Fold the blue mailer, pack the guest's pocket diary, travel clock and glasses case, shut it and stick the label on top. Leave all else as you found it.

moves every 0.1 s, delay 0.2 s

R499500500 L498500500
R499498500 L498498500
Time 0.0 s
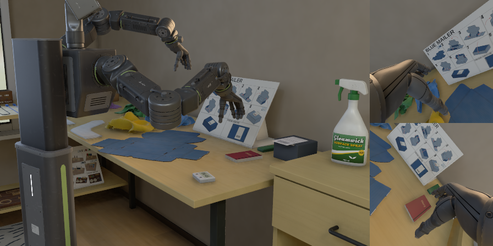C511 R542572629500600500563500578080t513490603i518589604m503590605r489590602l476588586e488551551 L500535728500600500437500422081t513510603i518411604m503410605r489410602l476412586e409485723

R498493500e502491501 L498493500e501492499
R498485500e501483500 L498485500e501484499
R498476500e502476501 L498477499e501477499
R498470500e503473501 L498471499e501474498
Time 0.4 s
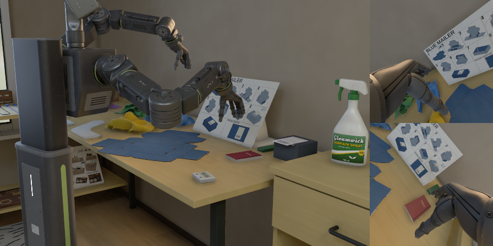C511 R542570629500600500563500578080t513490603i518589604m503590605r489590602l476588586e488549551 L500532728500600500437500422081t513510603i518411604m503410605r489410602l476412586e409482723

R499469500e503473502 L498470500e501474498
R499473500e503473501 L498473500e501474498
R499476500e502475501 L498476500e501475499
R498477500e501474500 L498477500e501475499
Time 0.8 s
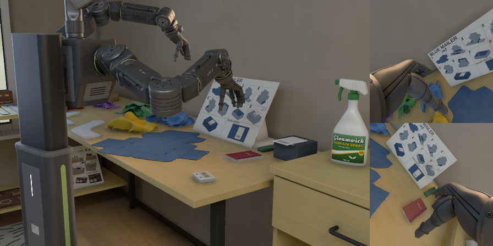C511 R542559629500600500563500578080t513490603i518589604m503590605r489590602l476588586e489539552 L500522728500600500437500422081t513510603i518411604m503410605r489410602l476412586e409473723

R498476500e501474500 L498477500e501475499
R498476499e501474500 L498477500e501475499
R499476500e502474501 L498476500e501475499
R499477500e501474501 L498476500e501475499
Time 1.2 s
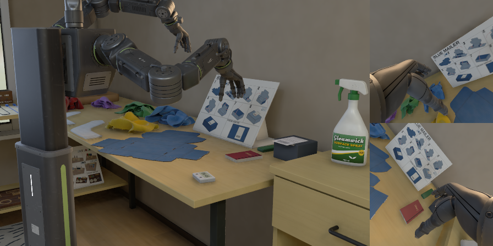C511 R542550629500600500563500578080t513490603i518589604m503590605r489590602l476588586e488530552 L500513728500600500437500422081t513510603i518411604m503410605r489410602l476412586e409464723

R499481500e500474500 L499480500e502476500
R498488500e500481500 L498488500e502483500
L498496499
hold
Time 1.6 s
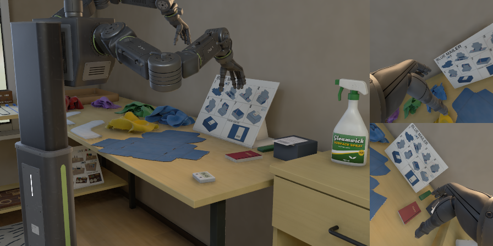C511 R542543629500600500563500578080t513490603i518589604m503590605r489590602l476588586e488522551 L500506728500600500437500422081t513510603i518411604m503410605r489410602l476412586e409456723

hold
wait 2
B499500499
L498500500 B491497491
B478492479
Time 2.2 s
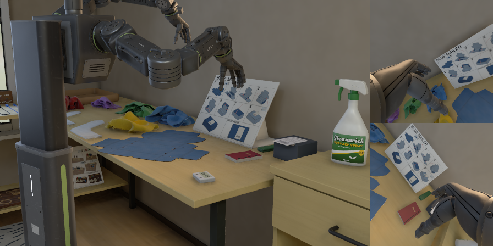C511 R542543629500600500563500578080t513490603i518589604m503590605r489590602l476588586e488522551 L500506728500600500437500422081t513510603i518411604m503410605r489410602l476412586e409455723

B464488466
R497499492 B453486455
B446484448
B444483447
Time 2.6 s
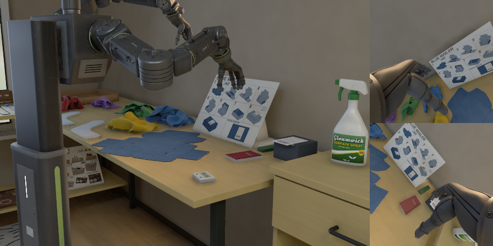C511 R537543608500600499569501573080t513490603i518589604m503590605r489590602l476588586e473522529 L503506710500600499431499427081t513510603i518411604m503410605r489410602l476412586e412455707

B447484450
B455486457
B467490467
B481494481
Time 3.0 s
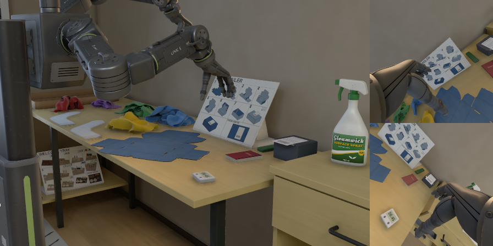C511 R521543563500600501579500561080t513490603i518589604m503590605r489590602l476588586e449521497 L502505669500600501421500439081t513510603i518411604m503410605r489410602l476412586e414455683

hold
hold
hold
hold
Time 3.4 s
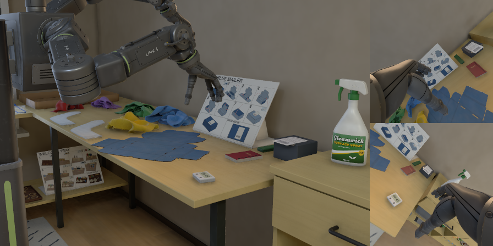C511 R515543550500600500582500558080t513490603i518589604m503590605r489590602l476588586e443521491 L501505657500600500418500442081t513510603i518411604m503410605r489410602l476412586e413455678

hold
hold
hold
hold
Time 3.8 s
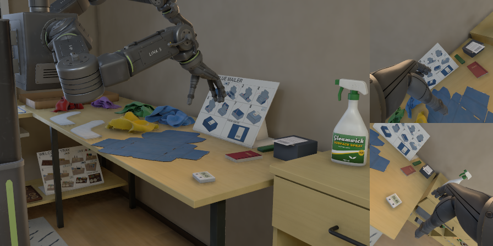C511 R516543551500600500582500558080t513490603i518589604m503590605r489590602l476588586e443522491 L502506658500600500418500442081t513510603i518411604m503410605r489410602l476412586e414455677

hold
hold
hold
hold
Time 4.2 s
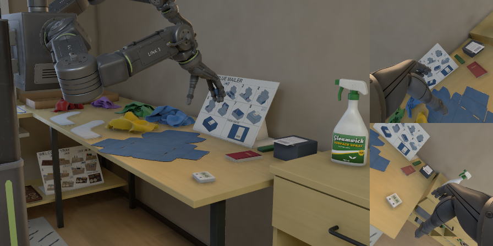C511 R516543551500600500582500558080t513490603i518589604m503590605r489590602l476588586e443521491 L502506658500600500418500442081t513510603i518411604m503410605r489410602l476412586e414455678

R496515504
R493533508 L497503502
R490551513e491516503 L488512507500498500500
R488562515e490526507 L477524513499496500500
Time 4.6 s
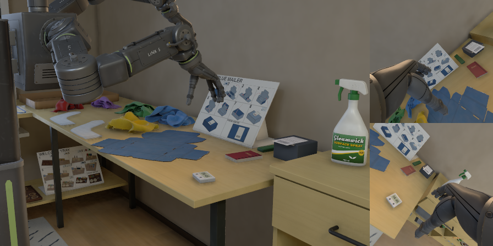C511 R515546552500600500582500558080t513490603i518589604m503590605r489590602l476588586e442522491 L502506658500600500418500442081t513510603i518411604m503410605r489410602l476412586e414455678

R488566520e493529509 L466534519499494501500
R488565526500499500500e500524510 L459542523499493501500
R490558536500497500500 L457545524499492501500e483508531
R493550545500495500500 L456546524499492502500e484512533
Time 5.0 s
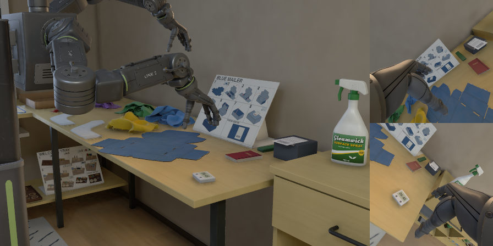C511 R512567558499600500582501558080t513490603i518589604m503590605r489590602l476588586e439531494 L494514662500600499421499438081t513510603i518411604m503410605r489410602l476412586e408455685

R496536555499493500500 L457546524498492502500e484513530
R499523561499491500500e545511526 L457547525498492502500e484510525
R502512563499490501500e543520535 L456547525499491502500
R503505564500490501500e537528543 L455546524499491502500
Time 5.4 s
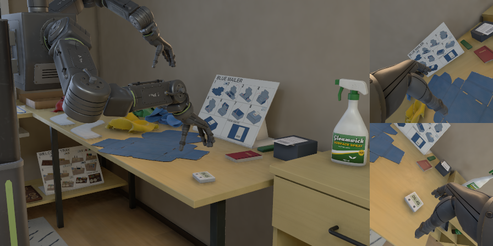C511 R510584574499600498578502563080t513490603i518589604m503590605r489590602l476588586e451535500 L479531671499600497428497431081t513510603i518411604m503410605r489410602l476412586e402459696

R504502565500490501500e534529548 L455546524499492501500
R504501566499490500500e531530554 L456546524499492501500
R504501567499490500500 L456547524499492502500e483531530
R503500568499490500500 L456546524499492502500e480535531
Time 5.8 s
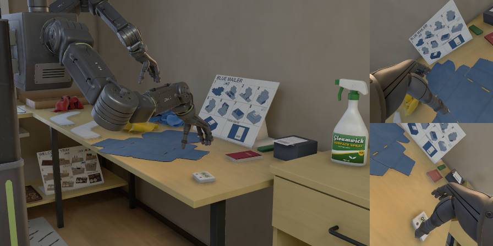C511 R511587597497600497569504572080t513490603i518589604m503590605r489590602l476588586e463546517 L463547679498600496435496424081t513510603i518411604m503410605r489410602l476412586e397464704

R503500568500490501500 L456547524499492502500e480534528
R503500567499490501500 L456547524499492501500e479529523
R504501566499490501500 L456547523499492501500e474534524
R504501566499490501500 L456546523499492501500e468540524
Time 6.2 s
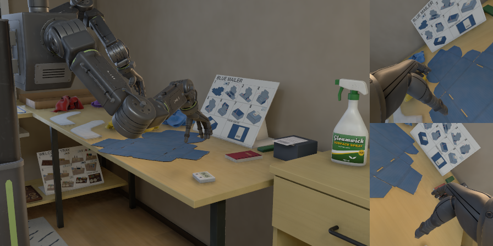C511 R512587621497600494560507580080t513490603i518589604m503590605r489590602l476588586e470554539 L448564688497600494443493418081t513510603i518411604m503410605r489410602l476412586e390476714

R503502565500490501500 L457546523499492501500e464543522
R503504563500490500500 L460548523499492501500e459547520
R503516553500492500500 L469550519499494501500e466548514
R503529540500494500500e501495532 L479552514e474549507
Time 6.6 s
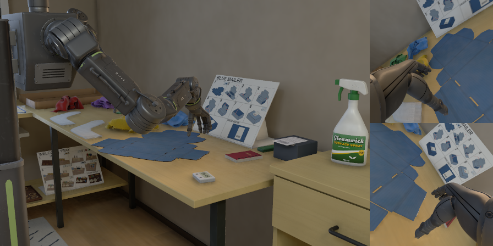C511 R513588644495600492550509586080t513490603i518589604m503590605r489590602l476588586e475554562 L432580696496600492452491413081t513510603i518411604m503410605r489410602l476412586e378492722

R503539524e494502529 L489550509500498500500e485546502
R504540511 L497544505e494538498
R502528503 L500529502
R500515500
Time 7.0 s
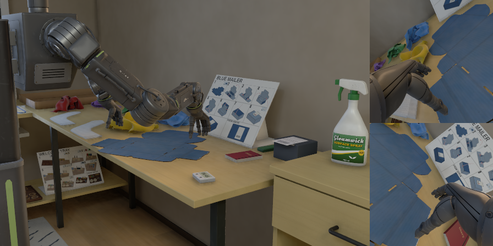C511 R514598658496599491543510590080t513490603i518589604m503590605r489590602l476588586e473554574 L425598701496599491456490411081t513510603i518411604m503410605r489410602l476412586e371509723

hold
hold
hold
L500501499
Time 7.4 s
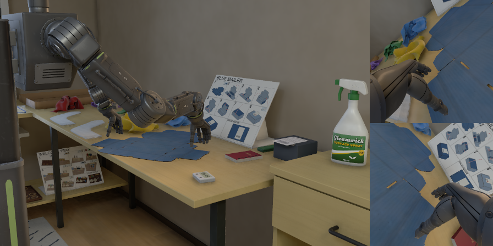C511 R514603658496600491543510590080t513490603i518589604m503590605r489590602l476588586e472555575 L425604702496600491456490411081t513510603i518411604m503410605r489410602l476412586e371512722

hold
hold
hold
R500501498
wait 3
R498508497 L499508498
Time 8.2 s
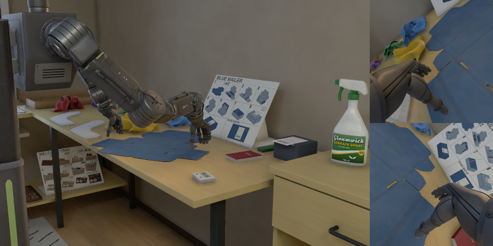C511 R514604658496600491543509590080t513490603i518589604m503590605r489590602l476588586e472555575 L425604701496600491456490411081t513510603i518411604m503410605r489410602l476412586e371512722

R498515495 L499515496e501511498
R498518495 L498518495e500515497
R498515496 L498515496e498514497
R498509498 L499509498
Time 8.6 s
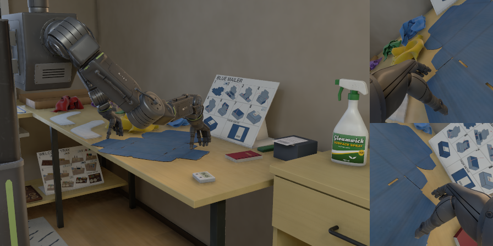C511 R514607657496600491543510590080t513490603i518589604m503590605r489590602l476588586e471556574 L425608701496600491456490411081t513510603i518411604m503410605r489410602l476412586e372516722

L499505499
hold
hold
hold
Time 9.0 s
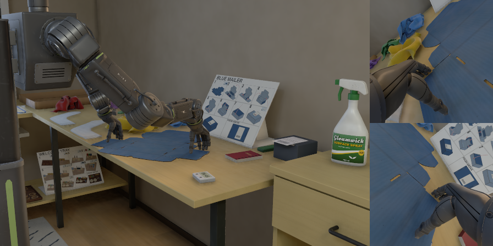C511 R514610657496600492543509590080t513490603i518589604m503590605r489590602l476588586e470556574 L425610700496600491456491411081t513510603i518411604m503410605r489410602l476412586e371518721

hold
R500503499 L499503499
R500504499 L499505499
hold
R500504500
R500504500 L500504500
Lm500501501
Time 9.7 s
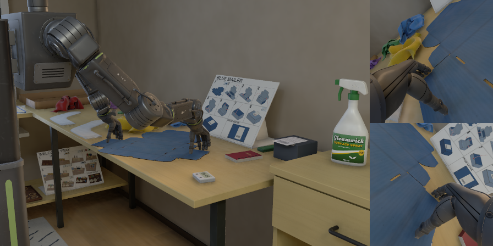C511 R514610657496600492543509590080t513490603i518589604m504590605r489590602l476588586e470556574 L425610700497600492456492411081t513510603i518411604m503410605r489410602l476412586e371518721

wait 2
R496502492499502500500 L497503496499501501500
R492501485 L495501492499502501500
R489501480499503501500 L494501490498503501500m500501501
R489501478499504501500m500498501 L494501490498504500500m500503502
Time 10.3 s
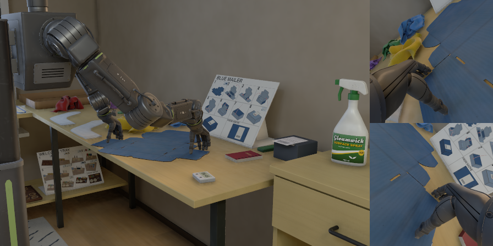C511 R513610656497600492544508589080t513490603i518589604m504591605r489590602l476588586e470558572 L425610700496600493456492411081t513510603i518411604m503409605r489410602l476412586e371519721

R486501475499506501500 L495501490499505500500m500504502
R484501471499507501500m500498501 L495502490499507500500m500505502
R482502468499508501500 L496502491499508501500m501506501
R481502468500508500500 L496502491499508501500m501506501
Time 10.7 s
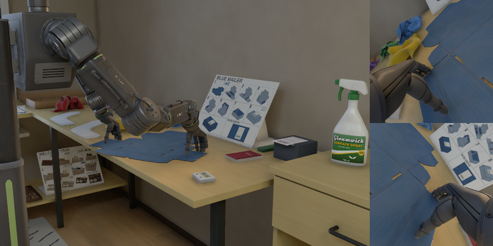C511 R509610648496600492549509587080t513490603i518590604m503591605r489590602l476588586e467560562 L423610697496600492451491413081t513510603i518410604m503407605r489410602l476412586e370519721

R481502468500508500500 L496502490499508501500m501507501e493502501
R481502468499508501500m500498500 L496502490499508500500e490505500
R480502468499508501500 L497502490499509500500e490505500
R480502468499508501500 L497502490499509500500e492503500
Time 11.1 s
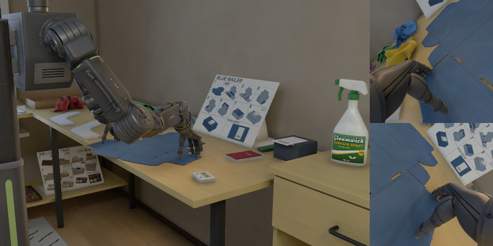C511 R503610637496600493557508581080t513490603i518589604m503590606r489590602l476588586e463563550 L422610694495600493443491418081t513510603i518411604m503410606r489410602l476412586e368520721

R479502469500508500500 L497502489499508500500m501504500e493503500
R479502469499508501500 L497502489499508500500e493504499
R479502469499508501500 L498502489499508500500
R478502469499508501500 L498502489500508500500m500502500
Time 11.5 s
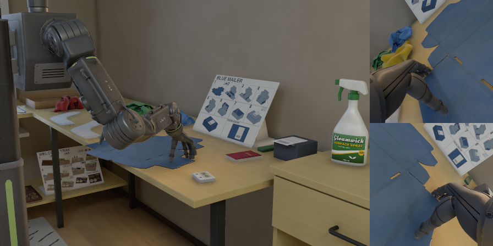C511 R496610626495600493565508575080t513490603i518589604m504590605r489590602l476588586e457564539 L421610691494600493435491425081t513510603i518411604m503412606r489410602l476412586e366522721

R478502469500508500500 L498502489500508500500m500501500
R478502470500508500500m499498500 L498502488500508501500m500500501e497502500
R479502471499508500500 L499502489499508501500m500499500e495503500
R481502474499507501500 L499502490499507500500e494503500
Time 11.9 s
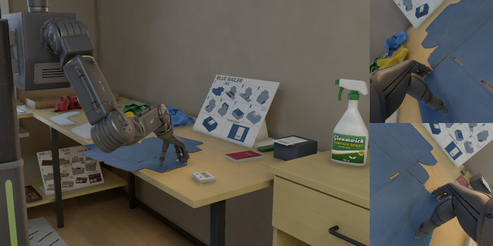C511 R489610615494600494572509569080t513490603i518589604m504590605r489590602l476588586e451562528 L421610687494600494428491431081t513511603i518410604m503413605r489410602l476412586e365523721

R484501479499506501500 L499502491499506500500m501500500e496502500
R487501483499505501500 L499502493500505500500
R489502486499504500500m500499501 L499502494500504500500
R489502487500503500500 L499502494499504500500i500501501
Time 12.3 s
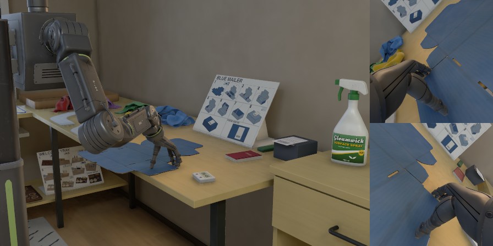C511 R482610607493600494578509562080t513490603i518589604m503589605r489590602l476588586e446561521 L421610684493600494422491437081t513511603i517410604m503411605r489410602l476412586e364524720

R489502488500503500500m501499501 L499502493499504500500m500500501
R490502488500503500500 L499502494
R493502491 L499502495500502501500i501501500
Rm500498500 Li501500500
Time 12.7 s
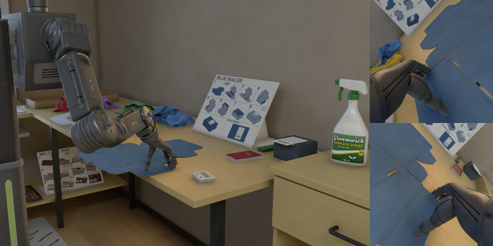C511 R479610602493600495580509559080t513490603i518589604m503590605r489590602l476588586e442559517 L421610682493600495420491441081t513511603i517412604m503410605r489410602l476412586e364525720

Lm501502500
Li501498499m501503500
Rm500498500
R500499500500501501500 L499500500499501500500
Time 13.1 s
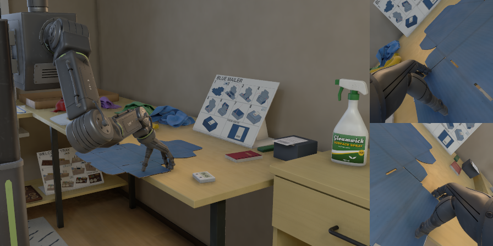C511 R478610601493600495581509558080t513490603i518589604m504590605r489590602l476588586e442559516 L421610681493600495419491442081t513511603i517413605m503410605r489410602l476412586e365525720

R501488501 L498493501499501498500i501497499
R504474505 L495487503498500494500
R509467518502499500500m500501500 L486488506496500484500m500499500e452494502
R514468533503498500500 L475495509495500476500i500498499e434497497
R517478548505497499500 L469501509494500473500e430498492
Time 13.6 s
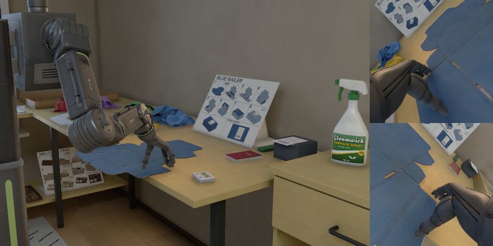C511 R479604602492600495581509557080t513490603i518589604m504588605r489590602l476588586e444559518 L420607682498600493418494443081t513511603i518412605m504412605r489410602l476412586e357523721

R519488558507497499500 L470503508495501475500e442495491
R521495564508497499500 L479503505496501483500e465495493
R523497565508497500500 Li500497499
R523498565508497499500
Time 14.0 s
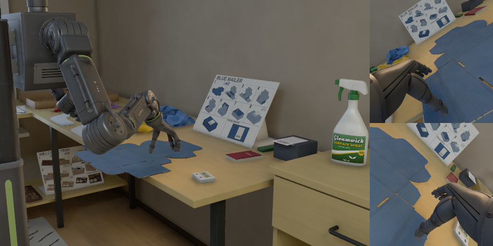C511 R485597619493600501580505560080t513490603i518589604m504589605r489590602l476588586e451565535 L411606685527595488420516443081t513511603i518414605m504410605r489410602l476412586e337523718

R522498565509497499500
R521497565509496499500
R521497565509496499500
R522497565509497499500
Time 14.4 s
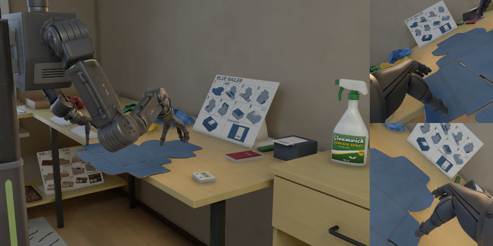C511 R492596640492599508577501563080t513490603i518589604m504589605r489590602l476588586e455568551 L410606685531594486420518443081t513511603i518412605m504410605r489410602l476412586e336522718

R522497565509497499500e515487554
R521497564509497498500e521479551
R521497562509497498500e519475550
R519498554508498499500e513475546
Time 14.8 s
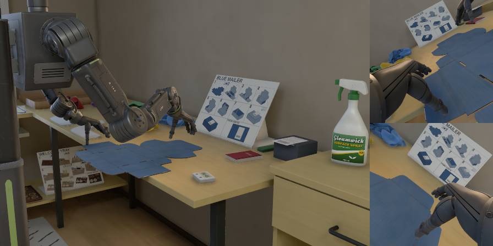C511 R500594668492598519574494567080t513490603i518589604m504589605r489590602l476588586e461563575 L410606685532594486420519443081t513511603i518412605m504410605r489410602l476412586e336522718

R516498544507498499500
R509499527
hold
hold
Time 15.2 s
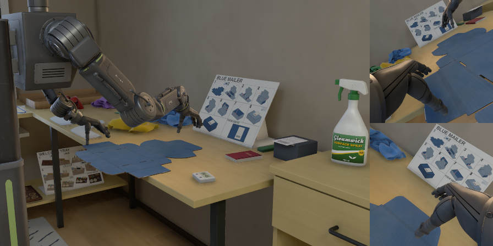C511 R506593687491596526572487569080t513490603i518589604m504589605r489590602l476588586e465555590 L410606685532594486420519443081t513511603i518412605m504410605r489410602l476412586e336522718

hold
hold
hold
L499501499
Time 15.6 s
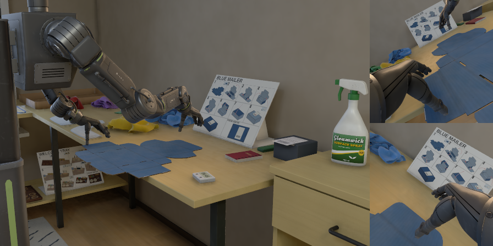C511 R506593689492596528571486569080t513490603i518589604m504589605r489590602l476588586e464555591 L410606685532594486420519443081t513511603i518412605m504410605r489410602l476412586e336522718

R500501499 L499502498
hold
L500501498
R500501499
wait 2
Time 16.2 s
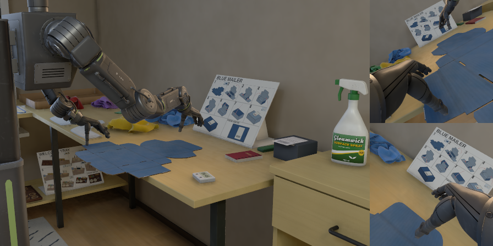C511 R506593689492596528572486568080t513490603i518589604m504589605r489590602l476588586e464555591 L410606685532594486420519443081t513511603i518412605m504410605r489410602l476412586e336523717

Rt504502501i500502499
Rt528520501i501508497m500507499r500503499
Rt548546491i503521488m500518496r499510496l498503498
Rt546568474i504529480m500528490r497520490l495506496
Rt515576461i504524481m500526487r497523486l492511491
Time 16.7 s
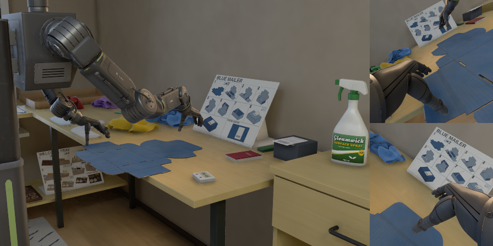C511 R506593689492596528572486568078t539506605i519596601m504597604r489593601l476588586e464555591 L410606685532594486420519443081t513511603i518412605m504410605r489410602l476412586e336523717

Rt490558467m500521485r497516489l492513488
Rm500511491r498513489l495508492
Rt488511495i500499500m500504496l497505494
Ri499486508m500492506r500501499l499501498
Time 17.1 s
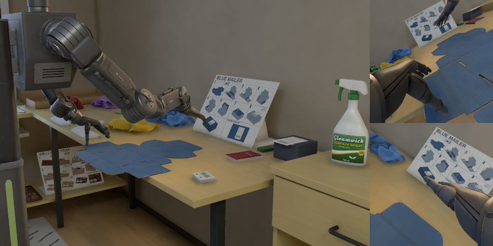C511 R507593689492596528572486568027t555582565i522619584m504626589r486617587l468601575e464555591 L410606685532594486420519443081t513511603i518412605m504410605r489410602l476412586e336523717

Rt501498501i498466511m500472513r501483510l501493505
Rt501498502i498457504m500456508r503462512l504476510
Rt501497502i498466496m500458500r503455503l505465505
Rt503497502m500473495r502464495l505466497
